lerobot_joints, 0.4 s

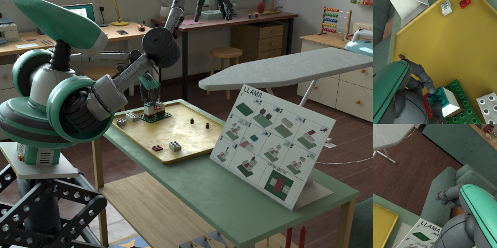R joints 139 17 -67 51 71 -107 35, 598 -132 1265, 0 1 -100, 100 -9 0, 96, tips 15 -12 123, 21 106 124, 4 106 125, -13 107 122, -28 104 102. L joints 98 64 -86 87 120 -68 -63, 554 259 831, 1 -1 -100, -18 98 -1, 8, tips 18 -31 106, 18 -62 107, 7 -45 63, -10 -43 56, -22 -42 51. Torso joints 147. Base. Camera -352 -1435 1536, 50 77 -38, 84 -55 0
{"right_j1.pos": 138.9, "right_j2.pos": 16.6, "right_j3.pos": -66.6, "right_j4.pos": 50.8, "right_j5.pos": 70.8, "right_j6.pos": -107.4, "right_j7.pos": 35.0, "right_grip.pos": 100, "right_thumb_x.pos": 15.0, "right_thumb_y.pos": -12.0, "right_thumb_z.pos": 123.1, "right_index_x.pos": 21.1, "right_index_y.pos": 105.6, "right_index_z.pos": 124.2, "right_middle_x.pos": 3.9, "right_middle_y.pos": 106.3, "right_middle_z.pos": 125.3, "right_ring_x.pos": -12.5, "right_ring_y.pos": 106.7, "right_ring_z.pos": 121.6, "right_little_x.pos": -28.1, "right_little_y.pos": 104.4, "right_little_z.pos": 102.2, "left_j1.pos": 98.1, "left_j2.pos": 63.7, "left_j3.pos": -85.8, "left_j4.pos": 87.4, "left_j5.pos": 119.8, "left_j6.pos": -68.4, "left_j7.pos": -63.1, "left_grip.pos": 8, "left_thumb_x.pos": 17.6, "left_thumb_y.pos": -30.7, "left_thumb_z.pos": 106.2, "left_index_x.pos": 18.4, "left_index_y.pos": -62.4, "left_index_z.pos": 107.2, "left_middle_x.pos": 6.7, "left_middle_y.pos": -44.9, "left_middle_z.pos": 62.7, "left_ring_x.pos": -10.0, "left_ring_y.pos": -42.9, "left_ring_z.pos": 56.2, "left_little_x.pos": -22.1, "left_little_y.pos": -41.6, "left_little_z.pos": 50.6, "t1.pos": 147.0, "forward.pos": 0.0, "left.pos": 0.0, "turn_left.pos": 0.0}

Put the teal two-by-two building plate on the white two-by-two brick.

{"right_j1.pos": 139.1, "right_j2.pos": 16.4, "right_j3.pos": -66.6, "right_j4.pos": 50.4, "right_j5.pos": 70.7, "right_j6.pos": -107.4, "right_j7.pos": 34.9, "right_grip.pos": 100, "right_thumb_x.pos": 14.9, "right_thumb_y.pos": -12.0, "right_thumb_z.pos": 123.1, "right_index_x.pos": 21.1, "right_index_y.pos": 105.6, "right_index_z.pos": 124.3, "right_middle_x.pos": 3.9, "right_middle_y.pos": 106.3, "right_middle_z.pos": 125.3, "right_ring_x.pos": -12.6, "right_ring_y.pos": 106.7, "right_ring_z.pos": 121.6, "right_little_x.pos": -28.2, "right_little_y.pos": 104.3, "right_little_z.pos": 102.2, "left_j1.pos": 98.0, "left_j2.pos": 63.7, "left_j3.pos": -85.7, "left_j4.pos": 87.4, "left_j5.pos": 119.6, "left_j6.pos": -68.7, "left_j7.pos": -63.0, "left_grip.pos": 0, "left_thumb_x.pos": 17.5, "left_thumb_y.pos": -39.0, "left_thumb_z.pos": 103.5, "left_index_x.pos": 19.8, "left_index_y.pos": -53.4, "left_index_z.pos": 103.9, "left_middle_x.pos": 6.7, "left_middle_y.pos": -44.9, "left_middle_z.pos": 63.3, "left_ring_x.pos": -10.0, "left_ring_y.pos": -43.0, "left_ring_z.pos": 56.1, "left_little_x.pos": -21.8, "left_little_y.pos": -41.6, "left_little_z.pos": 50.5, "t1.pos": 146.3, "forward.pos": 0.0, "left.pos": -0.2, "turn_left.pos": 0.0}
